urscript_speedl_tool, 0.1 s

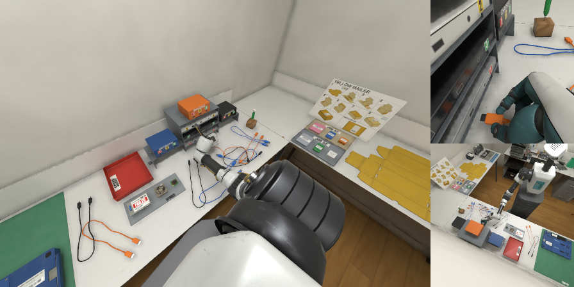R -56 693 649, -40 79 47, 79 4 61, 5, tips 13 32 124, 16 58 125, 6 45 63, -10 43 56, -22 42 51. Base. Head -50 48. Camera 748, 0 75 67, 100 0 0

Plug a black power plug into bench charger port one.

speedl(in_tool([-0.002, 0.004, -0.002, 0.00, 0.00, 0.00]), a=5)
rq_move(255)
set_thumb([0.000, 0.000, 0.000])
set_index([0.000, 0.000, 0.000])
set_middle([0.000, 0.000, 0.000])
set_ring([0.000, 0.000, 0.000])
set_little([0.000, 0.000, 0.000])
set_base([0.000, 0.000, 0.00])
set_head([0.00, 0.00])
